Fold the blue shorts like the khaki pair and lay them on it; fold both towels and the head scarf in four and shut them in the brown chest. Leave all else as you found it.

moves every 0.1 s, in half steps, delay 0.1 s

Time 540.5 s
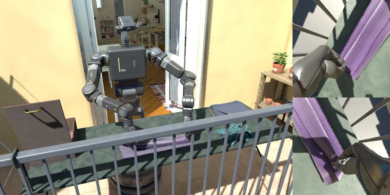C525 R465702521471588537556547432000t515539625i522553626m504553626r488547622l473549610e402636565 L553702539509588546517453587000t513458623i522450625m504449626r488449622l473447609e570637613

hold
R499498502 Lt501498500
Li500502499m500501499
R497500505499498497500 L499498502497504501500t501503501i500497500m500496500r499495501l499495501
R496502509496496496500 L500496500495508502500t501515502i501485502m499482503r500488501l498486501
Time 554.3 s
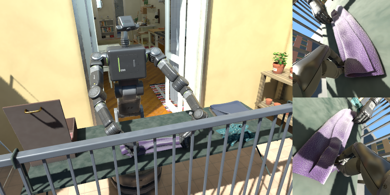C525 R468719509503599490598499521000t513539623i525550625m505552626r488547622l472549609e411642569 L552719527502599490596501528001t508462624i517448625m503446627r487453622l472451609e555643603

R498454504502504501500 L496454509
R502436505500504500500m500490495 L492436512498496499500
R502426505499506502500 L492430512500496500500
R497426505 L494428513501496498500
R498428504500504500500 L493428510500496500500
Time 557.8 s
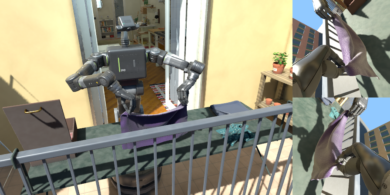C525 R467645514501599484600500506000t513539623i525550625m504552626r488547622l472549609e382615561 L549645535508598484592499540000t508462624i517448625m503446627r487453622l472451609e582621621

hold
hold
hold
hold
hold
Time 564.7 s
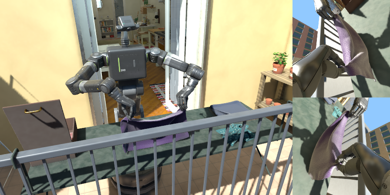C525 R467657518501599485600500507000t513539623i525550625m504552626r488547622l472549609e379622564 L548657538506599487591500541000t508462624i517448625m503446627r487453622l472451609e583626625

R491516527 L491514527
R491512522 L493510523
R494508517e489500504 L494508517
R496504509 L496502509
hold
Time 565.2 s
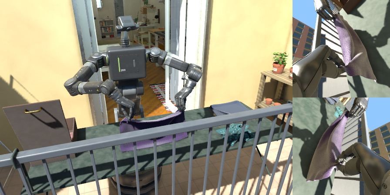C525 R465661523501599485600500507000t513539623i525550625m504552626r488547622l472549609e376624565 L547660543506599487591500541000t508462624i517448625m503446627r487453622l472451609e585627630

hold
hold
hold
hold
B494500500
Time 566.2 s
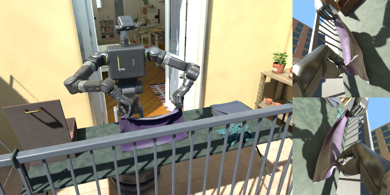C525 R462660538501599485600500507000t513539623i525550625m504552626r488547622l472549609e370623583 L543660558506599487591500541000t508462624i517448625m503446627r487453622l472451609e581627648

B469498500
hold
hold
hold
R499500497502500501500
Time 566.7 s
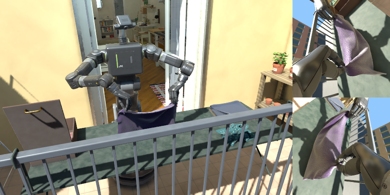C525 R459661548501599485600500507000t513539623i525550625m504552626r488547622l472549609e370624590 L541661568506599487591500541000t508462624i517448625m503446627r487453622l472451609e578627654

hold
hold
hold
hold
hold
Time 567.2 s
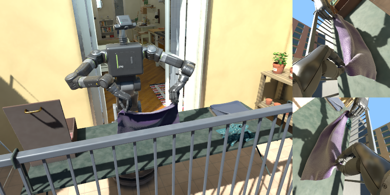C525 R459660548501599485600500507000t513539623i525550625m504552626r488547622l472549609e370623590 L541660569506599487591500541000t508462624i517448625m503446627r487453622l472451609e578627654

hold
hold
hold
hold
hold
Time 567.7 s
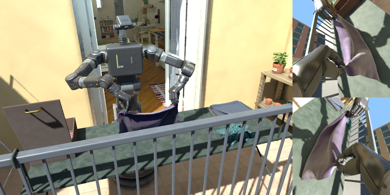C525 R459660548501599486600500507000t513539623i525550625m504552626r488547622l472549609e370623590 L541660568506599487591500541000t508462624i517448625m503446627r487453622l472451609e578627654

hold
hold
hold
hold
hold
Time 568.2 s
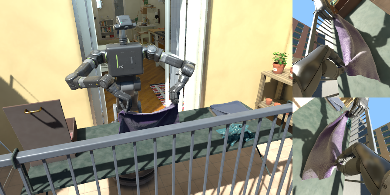C525 R459661548501599486600500507000t513539623i525550625m504552626r488547622l472549609e370623590 L541660568506599487591500541000t508462624i517448625m503446627r487453622l472451609e578627654

hold
hold
hold
hold
hold
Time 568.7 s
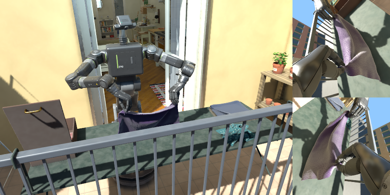C525 R459661548501599486600500507000t513539623i525550625m504552626r488547622l472549609e370623590 L541660568506599487591500541000t508462624i517448625m503446627r487453622l472451609e578627654

hold
hold
hold
hold
hold
hold
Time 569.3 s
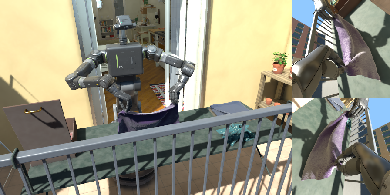C525 R459661548501599486600500507000t513539623i525550625m504552626r488547622l472549609e370623590 L541660568506599487591500541000t508462624i517448625m503446627r487453622l472451609e578627654

hold
hold
hold
hold
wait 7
R496504509 L496504509
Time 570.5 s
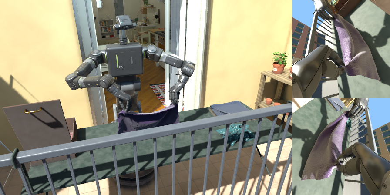C525 R459661548501599486600500507000t513539623i525550625m504552626r488547622l472549609e370623590 L541660568506599487591500541000t508462624i517448625m503446627r487453622l472451609e578627654

R494510517502500501500 L494510517502500501500
R490518529504500500500 L492518530504500502500
R489524535504500500500 L491522536504500502500
R487528540504500500500 L488526541504500502500
R488528541504500500500 L487526540504500502500
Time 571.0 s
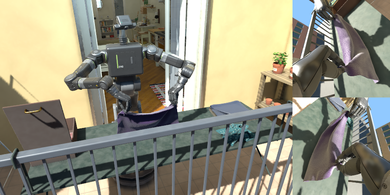C525 R457666554500599488600500507000t513539623i525550625m504552626r488547622l472549609e366626592 L539665575505599489591500541000t508462624i517448625m503446627r487453622l472451609e580628660

R488528541504500500500 L488528541505500503500
R488528538504500500500 L489528539505500503500
R489526539504500500500 L489526539
R488526541504500500500 L489526539504500502500
R488526541 L488526541
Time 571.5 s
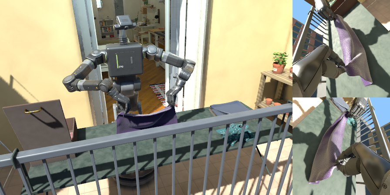C525 R455673564500600492600500507000t513539623i525550625m504552626r488547622l472549609e361630596 L537673584503600493591500541000t508462624i517448625m503446627r487453622l472451609e582628668

R487526540 L488526541
R487526540 L488526541
R488528541 L488526541
R488528541 L488526543
R488526541 L488526541
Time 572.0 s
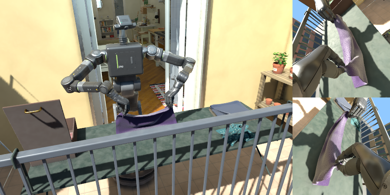C525 R452680574500600492600500507000t513539623i525550625m504552626r488547622l472549609e356634601 L534680594503600494591500541000t508462624i517448625m503446627r487453622l472451609e584626676

R488526543 L488526541
R488526541e480506517 L488526541
R488526541 L488526541
R489526539 L489526539
R490522533 L490520533
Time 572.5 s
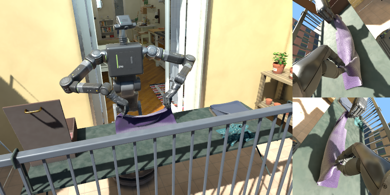C525 R450687584500600493600500507000t513539623i525550625m504552626r488547622l472549609e351636605 L532687604502600493591500541000t508462624i517448625m503446627r487453622l472451609e585623683

R492516525 L492514525
R496508513 L496506513
R497502505 L497502505
hold
hold
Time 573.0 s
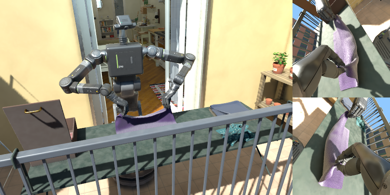C525 R449689587500600493600500507000t513539623i525550625m504552626r488547622l472549609e350637607 L531689608502600493591500541000t508462624i517448625m503446627r487453622l472451609e586622685

hold
hold
hold
R498500499
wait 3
R498498499
hold
R500498496 L500498496
R502498487503498499500 L501500489501502498500
R504500478503494499500 L504500478503506499500
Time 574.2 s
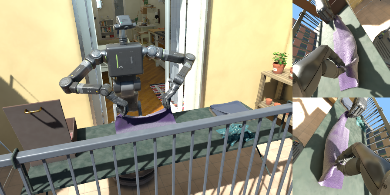C525 R449689587500600493600500507000t513539623i525550625m504552626r488547622l472549609e351637606 L531689607502600494591500541000t508462624i517448625m503446627r487453622l472451609e586623684

R506504470503492499500 L506504470503508499500
R507506468502492501500 L506506465502508501500
R508506466504492502500 L506508465502508501500
R508508466504492500500 L508508466502508501500
R508510466503492499500i494486494 L508508466503508499500
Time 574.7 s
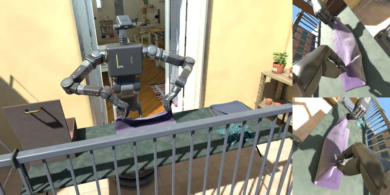C525 R451691579500600496599500514000t513539623i525550625m504552626r488547622l472549609e356637603 L533691599502600495594500535000t508462624i517448625m503446627r487453622l472451609e583630677

R505512467500494500500 L507512468503506499500
R506512470500496500500 L506514470
R505516471 L507516472
R504520473 L507518472
R504522473 L506520474
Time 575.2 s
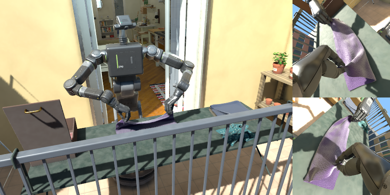C525 R453694571501600497598500517000t513539624i524550625m504552626r488547622l472549609e362639600 L535695592502600497595499531000t508462624i517448625m503446627r487453622l472451609e579636670

R505522476 L504522475e489512477
R505524476 L504524475
R504526478 L504524478
R504528479 L504526479
R503528481 L504528482
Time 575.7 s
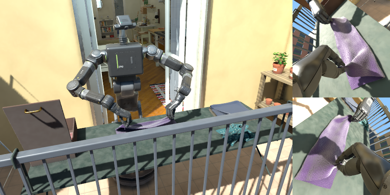C525 R455701565501600497598500517000t513539624i524550625m504552626r488547622l472549609e367642599 L536701585502600497595499531000t508462624i517448625m503446627r487453622l472451609e576639664

R502530483 L504530484
R503530486 L504528484
R502530487 L503530486
R502530487 L502530487
R501526489e517506497 L500528491
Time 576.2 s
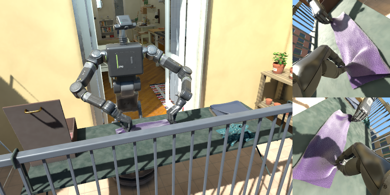C525 R456709561501600497598500517000t513539624i524550625m504552626r488547622l472549609e372645599 L538709581502600497595499531000t508462624i517448625m503446627r487453622l472451609e572644660

R501522494e513504497 L500522496
R499512497 L499512497
hold
hold
hold
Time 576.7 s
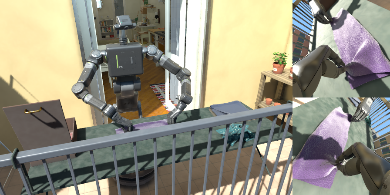C525 R456713559501600497598500517000t513539624i524550625m504552626r488547622l472549609e373646599 L538713579502600497595499531000t508462624i517448625m503446627r487453622l472451609e571645659

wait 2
R497502501 L499500502500502500500
R496504500500498500500 L501504503500504500500
R496508500500496500500 L502508501499504502500
R494510499500496500500 L502510501499504502500
R496510500500496500500 L502508501500504500500
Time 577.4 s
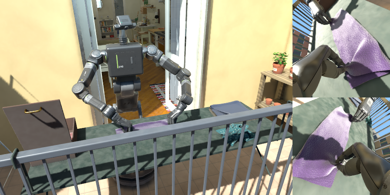C525 R456715559501600497598500519000t513539624i524550625m504552626r488547622l472549609e374646599 L538715579501600496596500529000t508462624i517448625m503446627r487453622l472451609e570646658

R496508500 L502506501500504500500
hold
L499500502
Rt505527488
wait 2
Rm501489495
Lt510470487
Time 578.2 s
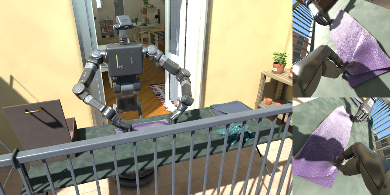C525 R455716559501600497598500520000t513539624i525550626m504552626r488547622l472549609e375647600 L539716579500600496596501527000t508462624i517448625m503446627r487453622l472451609e570647658

R496498500t504515494i496494497m500499498r499508501l498507501 L501498503t508482493i503507497m501503497r499492501l498493502
Rt502492500i498512501m499510499r499519501l497522502 L504498502t507506500i503487501m500485500r499481501l497480502
R494498499t502477501i498528501m499524501r499529500l499528501 L504498502t506523501i503475500m500473500r499472501l499473501
R494500499500498500500t504472501i499525500m499526499r500521500l501522499 L504498502t505527501m500477499r500475500l502474498
R492500498i498518498r501511499l502512498 L503498504t502522500i501481499m500487498r502486499
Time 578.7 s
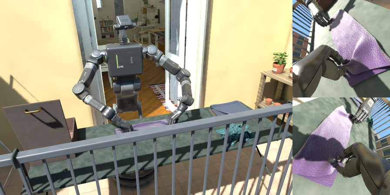C525 R454716558501600497598500521035t515522625i522572627m504572627r487573622l471575611e374647600 L540716580500600496596501527038t515479625i521428626m504423627r486427623l471425611e570646658

R493498501t500491500i499508499m500508499r501507499l502508498 L504498504t501508499i500492499r501493498
R493498501 L503498504i500497500r501497499
R493498501t500501500 L504498502t500499500
R492498498t500501500r500502500 L504498502
R492498498 L504496502
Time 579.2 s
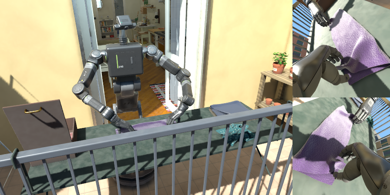C525 R453716558501600497598500521052t515514624i521580626m504580626r487580622l472582609e374647600 L541716580500600497596500527051t515486624i521420625m504420625r488420622l472418609e570646658

R494498499 L504496502
R493498501 L504498502
R493498501 L503498504501500498500
R493498501498500499500 L503498504
R494498499 L504496502
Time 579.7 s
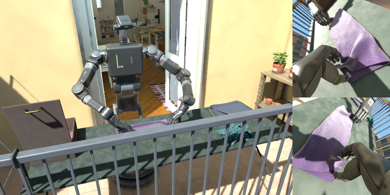C525 R452716558501600497598500521051t515514624i521580626m504580626r487580622l472582609e373647600 L542716580501600497596500527051t515486624i521420626m504420625r488420622l472418609e570646658

R494498499 L504498502
R494498499 L504498502
L503498504
R495498502 L503498504
hold
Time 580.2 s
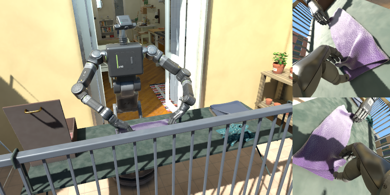C525 R451716557501600496598500521051t515514624i521580626m504580626r487580622l472582609e372647600 L543716581501600497596500527051t515486624i521420626m504420625r488420622l472418609e571646659

R497498501
hold
hold
R499488502 L499488502
R500478504502502501500 L499476502500498500500
R500464504 L501462503500496500500
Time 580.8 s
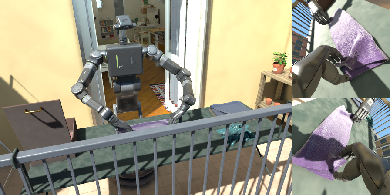C525 R451714557501600497598500521051t515514624i521580626m504580626r487580622l472582609e372646600 L544715581501600497596500528051t515486624i521420626m504420625r488420622l472418609e571645659

R499456506504504502500 L500454504502496501500
R499450506 L501448507504496502500
R499450506504504502500 L499448506
R500458504 L502458505502498501500
R501470503503502499500e493482492 L501468503502498501500e511482501
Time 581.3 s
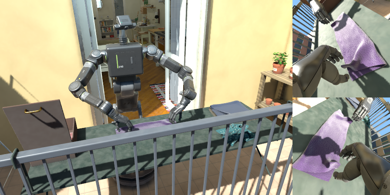C525 R451704559499600499598501518051t515514624i521580626m504580626r487580622l472582609e368642599 L544704582500600499595500530051t515486624i521420626m504420625r488420622l472418609e575641661

R501484503e496488494
R499492502e499494497 L499492502
hold
L497496501
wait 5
R493498501 L503498504
R485498499 L509498504
